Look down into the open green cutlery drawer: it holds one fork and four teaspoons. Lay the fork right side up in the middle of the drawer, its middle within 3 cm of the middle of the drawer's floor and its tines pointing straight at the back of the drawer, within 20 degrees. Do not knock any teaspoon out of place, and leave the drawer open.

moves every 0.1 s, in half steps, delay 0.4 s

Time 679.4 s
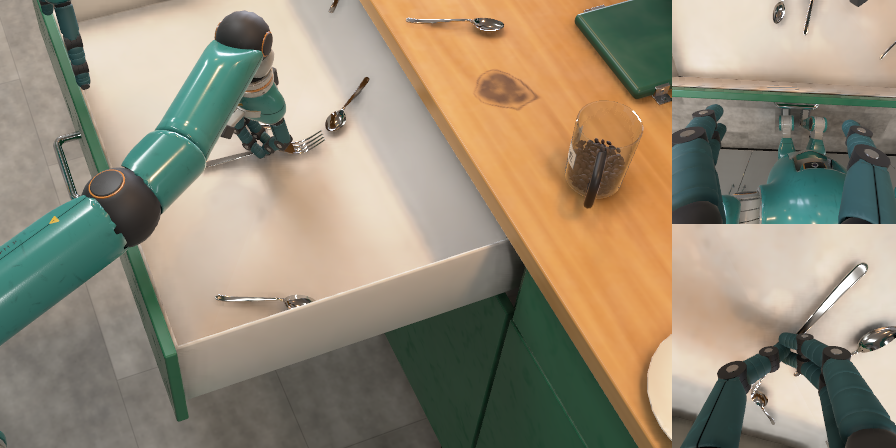C553 R479801522509599510418501557000t500498644i512503645m488503645e441749449 L417743514500600500537500407126t500575645i512426647m488426647e370715564

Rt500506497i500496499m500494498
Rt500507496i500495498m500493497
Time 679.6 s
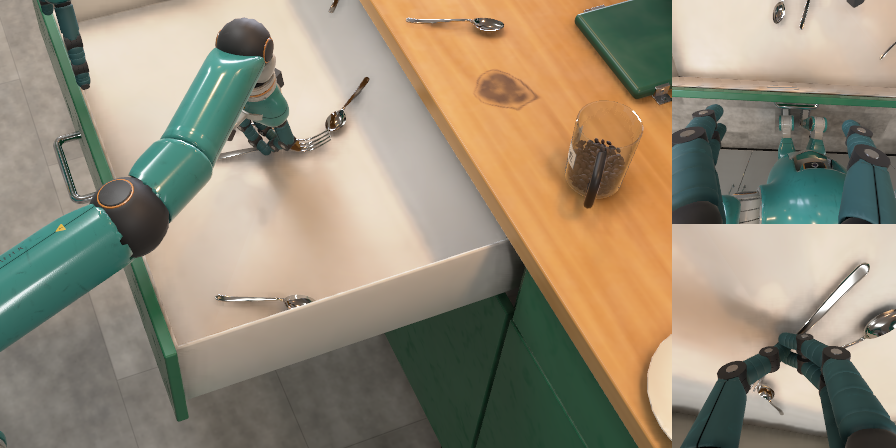C553 R481801523512598517422499563000t500499643i512502644m488503645e444749445 L417743514500600500537500407126t500575645i512426647m488426647e370715564

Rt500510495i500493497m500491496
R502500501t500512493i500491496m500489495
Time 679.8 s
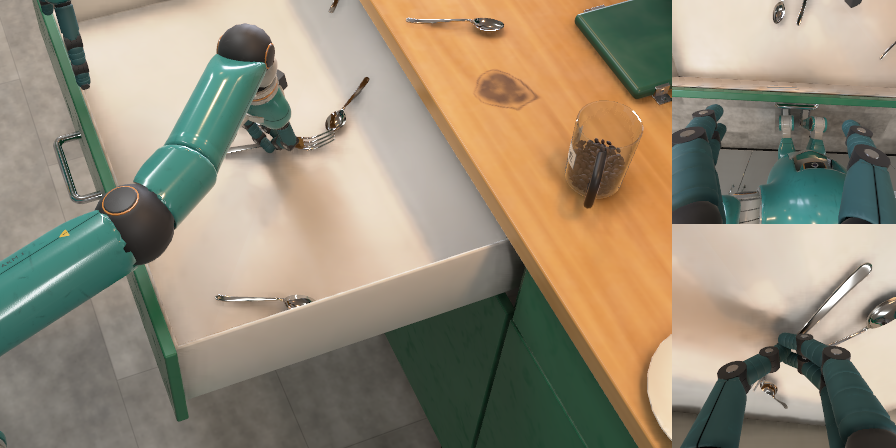C553 R483802524514597521425496566000t500499643i512502644m488504645e445749443 L417743514500600500537500407126t500575645i512426647m488426647e370715564

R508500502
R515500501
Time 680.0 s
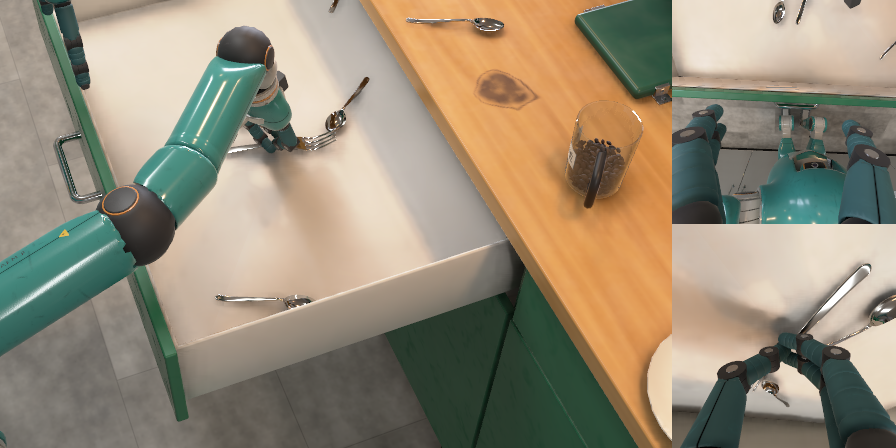C553 R483802524514597522425496566000t500499643i512502645m488504645e446748443 L417743514500600500537500407126t500575645i512426647m488426647e370715564

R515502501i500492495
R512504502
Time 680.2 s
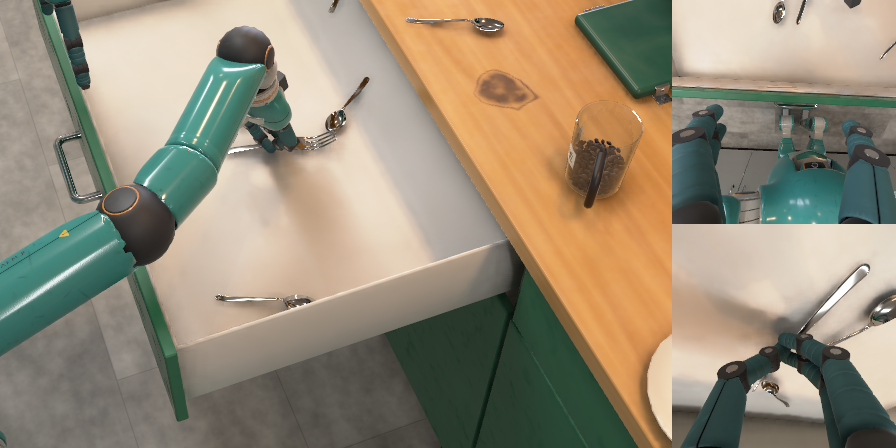C553 R483802524514597522425496566000t500499643i512502645m488503645e446748443 L417743514500600500537500407126t500575645i512426647m488426647e370715564

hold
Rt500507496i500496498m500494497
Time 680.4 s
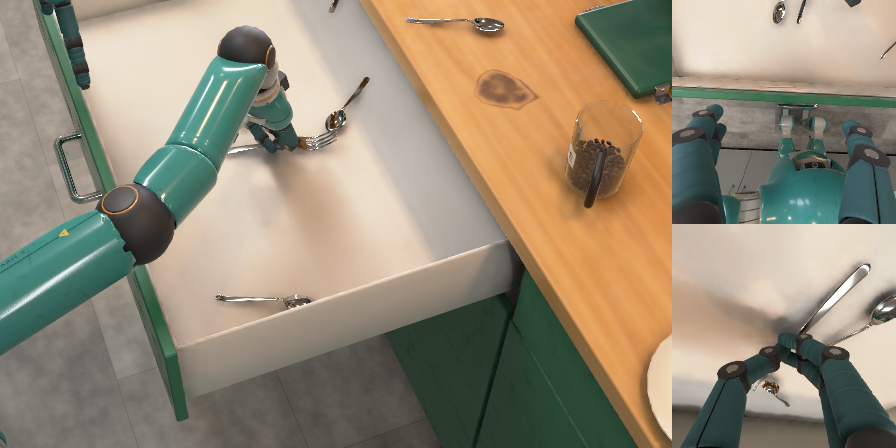C553 R484802524514597522425496566000t500499643i512502645m488503645e445748443 L417743514500600500537500407126t500575645i512426647m488426647e370715564

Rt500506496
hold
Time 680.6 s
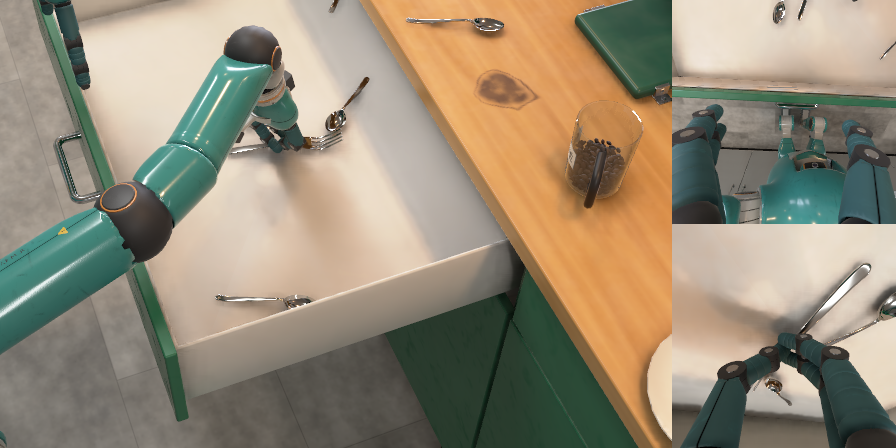C553 R485802524514597522425496566000t500499643i512502645m488503645e444749445 L417743514500600500537500407126t500575645i512426647m488426647e370715564

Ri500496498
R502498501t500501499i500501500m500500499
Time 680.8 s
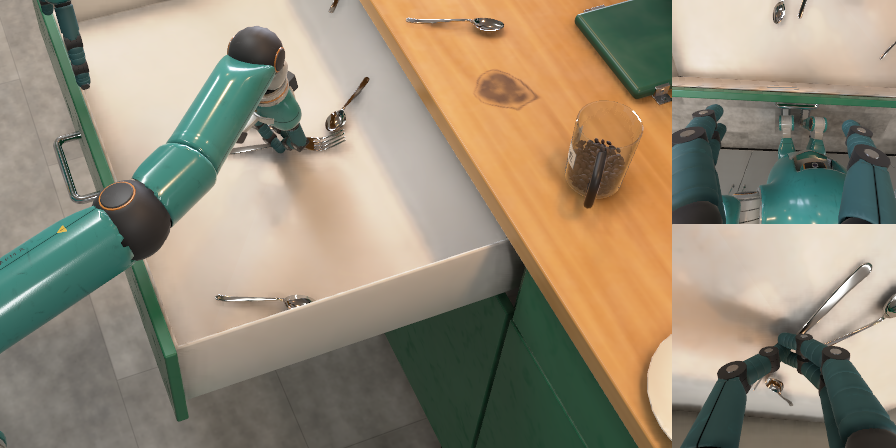C553 R486802524514597522425496566000t500499643i512502644m488503645e444750446 L417743514500600500537500407126t500575645i512426647m488426647e370715564

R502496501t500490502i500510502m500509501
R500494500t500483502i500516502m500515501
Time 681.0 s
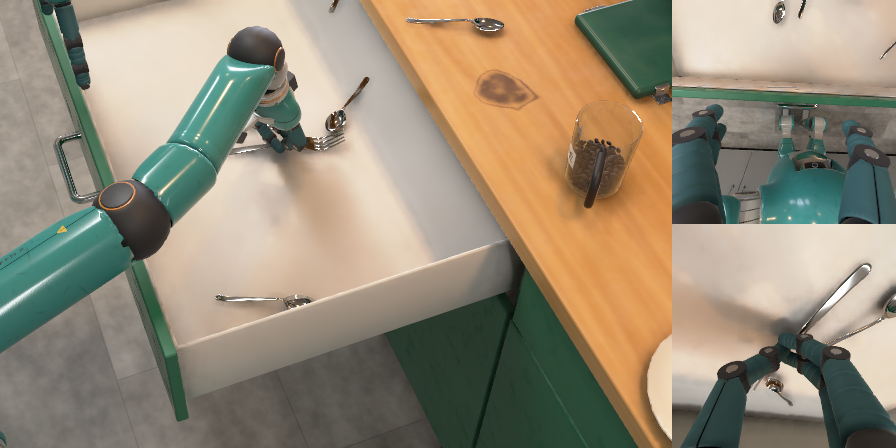C553 R486802524514597522425496566000t500498643i512502644m488503645e444750445 L417743514500600500537500407126t500575645i512426647m488426647e370715564

R500494500t500483503m500514502
R500494500t500490501i500509501
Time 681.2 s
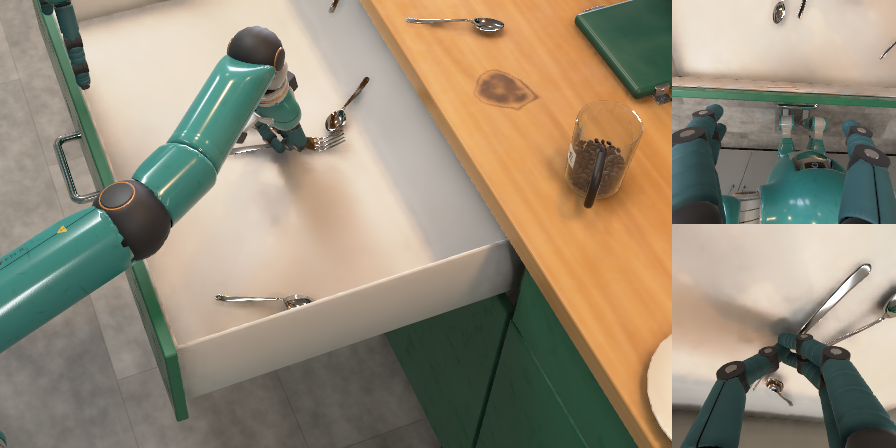C553 R486802524514597522425496566000t500498643i512502644m488503645e444750445 L417743514500600500537500407126t500575645i512426647m488426647e370715564

R500492500
R500488500
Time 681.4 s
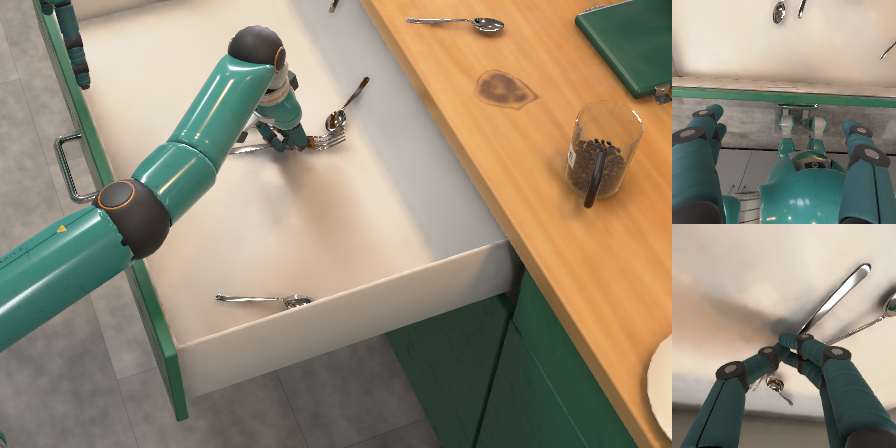C553 R486802524514597522425496566000t500497643i512504644m488505645e444750446 L417743514500600500537500407126t500575645i512426647m488426647e370715564

R500482500
R500474500
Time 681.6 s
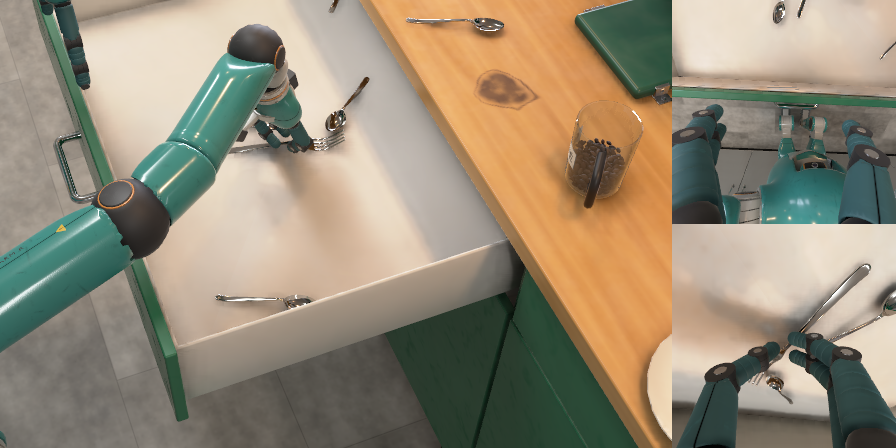C553 R486801524514597522425496566013t500484645i512514646m488515646e444749446 L417743514500600500537500407126t500575645i512426647m488426647e370715564

R498464499
R494450494499496497500
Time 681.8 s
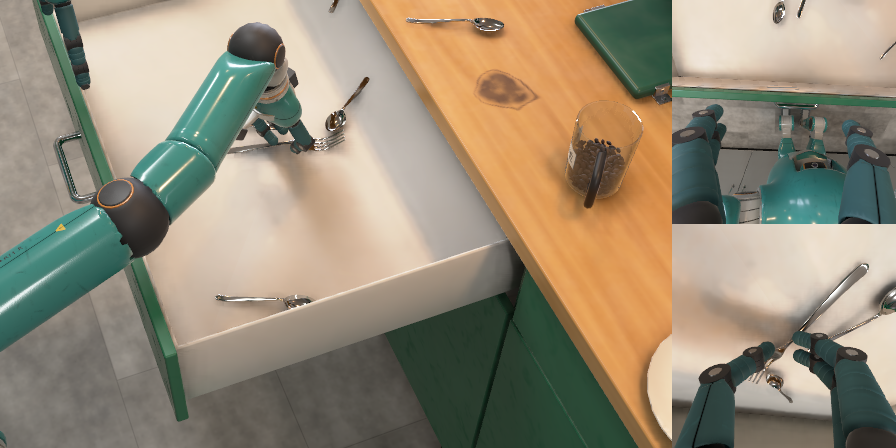C553 R486800524514597522425496566020t500481645i512518646m488518647e444749446 L417743514500600500537500407126t500575645i512426647m488426647e370715564

R489436487497488496500
R485426478497480496500
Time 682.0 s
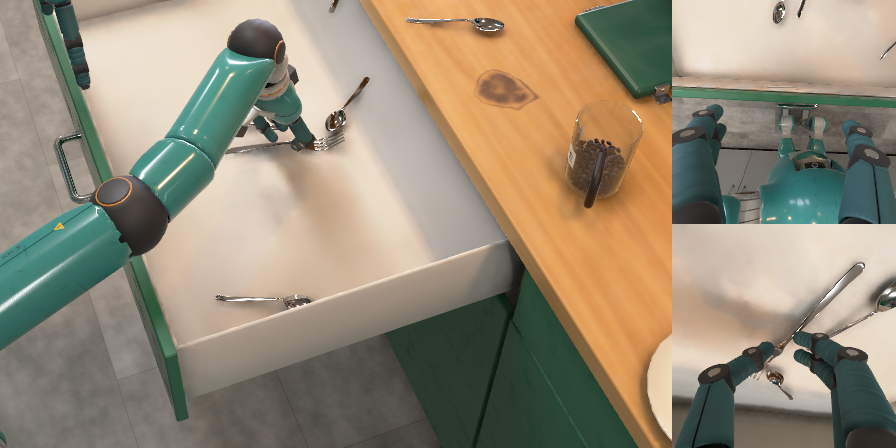C553 R486798524514597522425496566021t500480645i512518646m488518647e443748446 L417743514500600500537500407126t500575645i512426647m488426647e370715564

R476424473496476495500
R472424467496474495500
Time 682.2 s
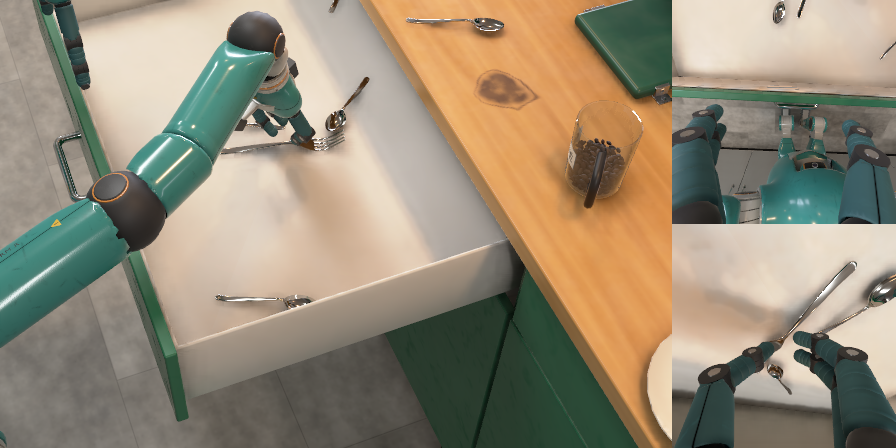C553 R486795524514597522425496566021t500480645i512518646m488518647e442746446 L417743514500600500537500407126t500575645i512426647m488426647e370715564

R471434466496476495500
R475450471497480496500
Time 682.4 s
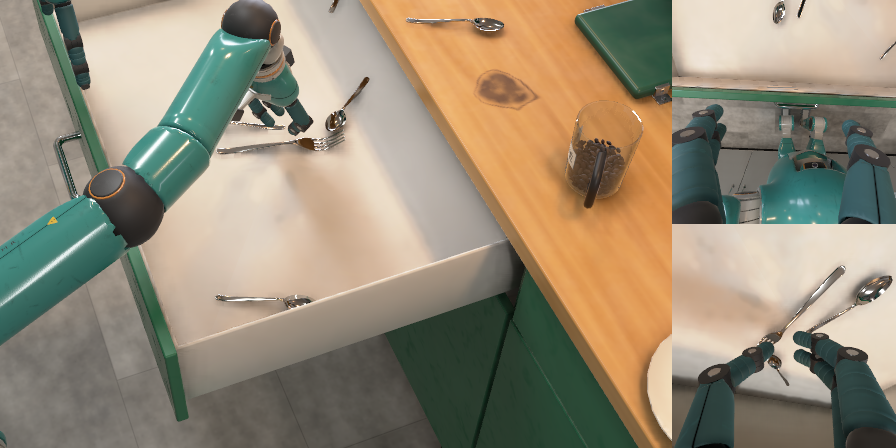C553 R485788523514596522422497563021t500480645i512518646m488518647e443742445 L417743514500600500537500407126t500575645i512426647m488426647e370715564

R482468479497484496500
R492486489
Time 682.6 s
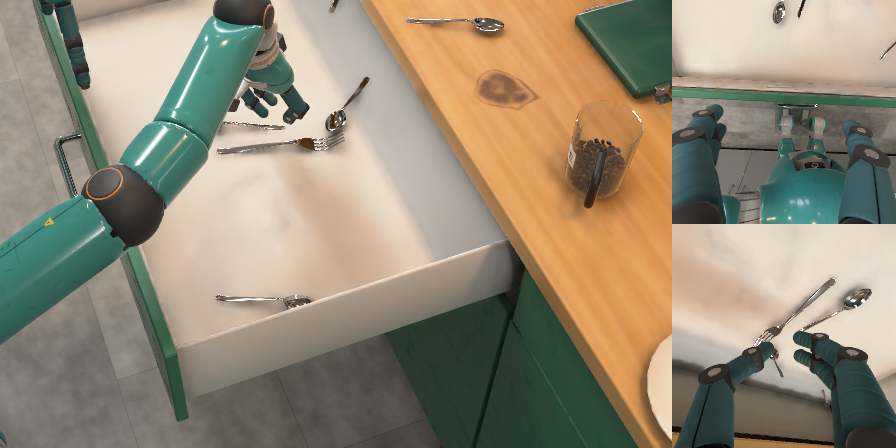C553 R483779520514596522417500555021t500480645i512518646m488518647e444737441 L417743514500600500537500407126t500575645i512426647m488426647e370715564

hold
R500500500499500502500
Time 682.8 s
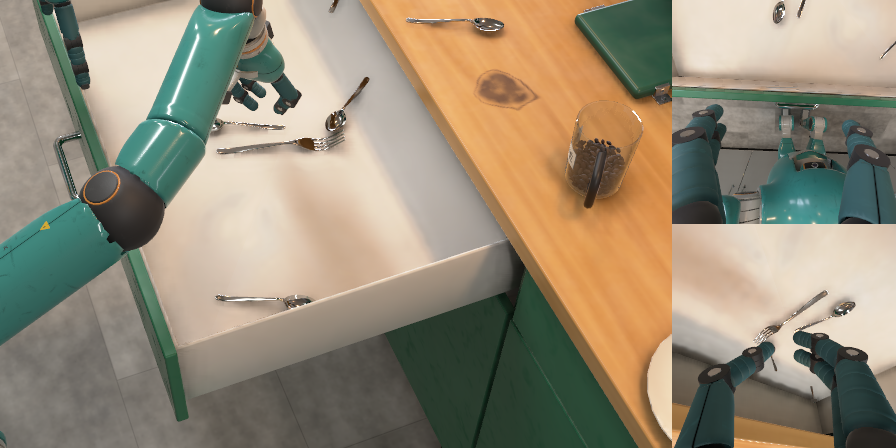C553 R479772516514596522412502547021t500480645i512518646m488518647e445733436 L417743514500600500537500407126t500575645i512426647m488426647e370715564

hold
hold
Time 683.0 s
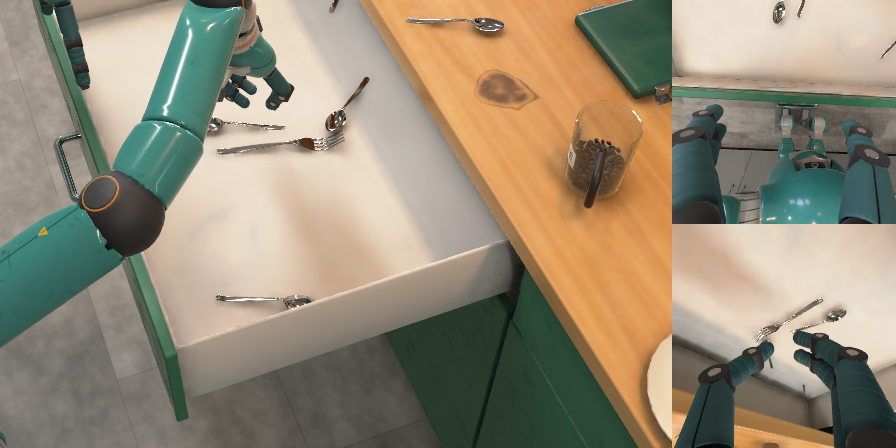C553 R477768514515596522409504542021t500480645i512518646m488518647e445730433 L417743514500600500537500407126t500575645i512426647m488426647e370715564

hold
hold
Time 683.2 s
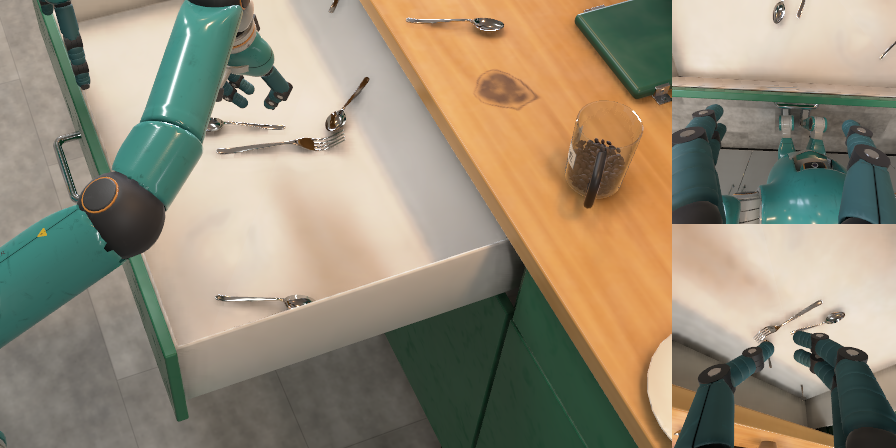C553 R477767513515596522409504541021t500480645i512518646m488518647e446730432 L417743514500600500537500407126t500575645i512426647m488426647e370715564

hold
hold
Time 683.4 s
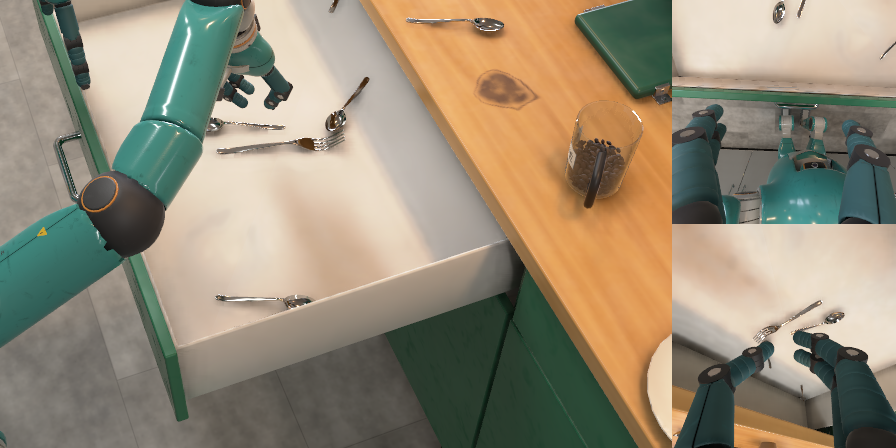C553 R477767513514597522409504541021t500480645i512518646m488518647e445730432 L417743514500600500537500407126t500575645i512426647m488426647e370715564

hold
hold
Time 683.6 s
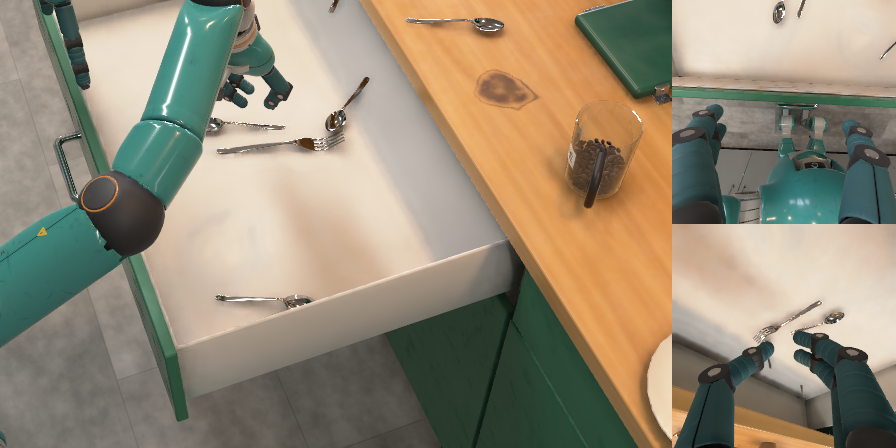C553 R477767513514597522409504541021t500480645i512518646m488518647e445730433 L417743514500600500537500407126t500575645i512426647m488426647e370715564

hold
hold
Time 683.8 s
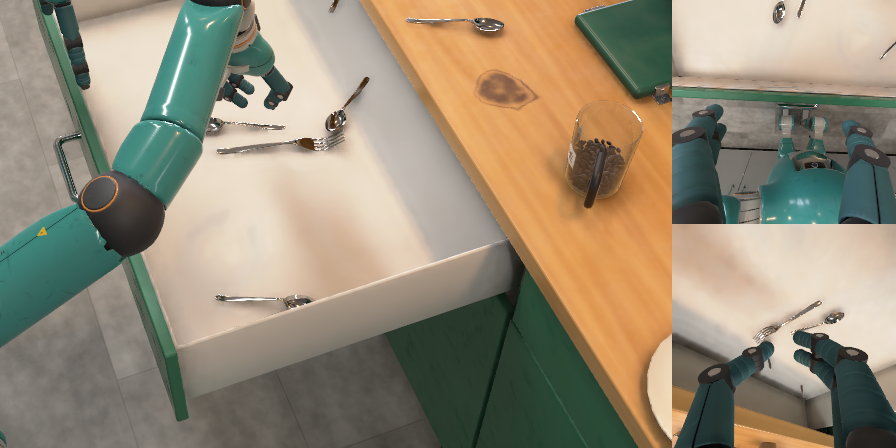C553 R477767513514597522409504541021t500480645i512518646m488518647e445730433 L417743514500600500537500407126t500575645i512426647m488426647e370715564

hold
hold
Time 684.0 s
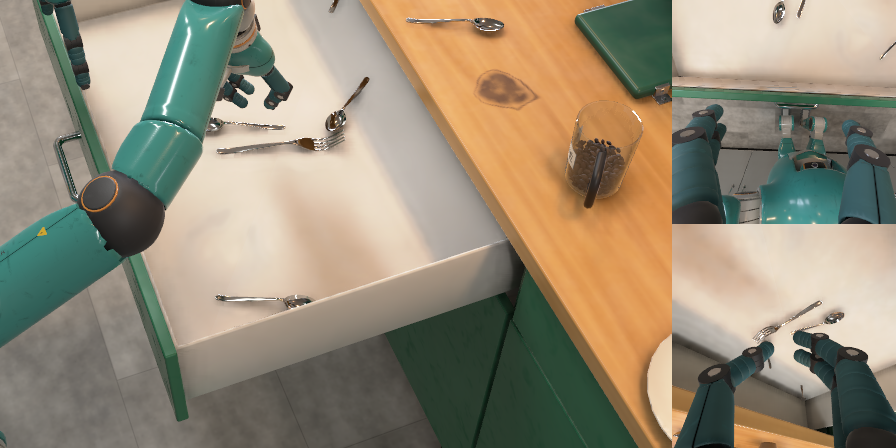C553 R477767513514597522409504541021t500480645i512518646m488518647e445730433 L417743514500600500537500407126t500575645i512426647m488426647e370715564

done
